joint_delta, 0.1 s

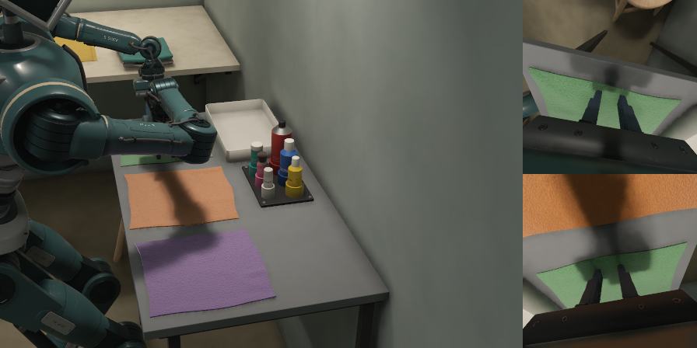R joints 71 -5 -90 82 -111 74 8, 382 169 16, 5 25 -97, -98 17 -1, 28. L joints 71 72 -88 95 -82 73 -81, 421 369 16, -5 -25 -97, 98 -18 0, 29. Torso joints 316. Base. Camera -115 -1473 947, 37 78 -50, 91 -42 2

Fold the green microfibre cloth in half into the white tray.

R497502499498499496497493 L498498498496502501498493 B500500500
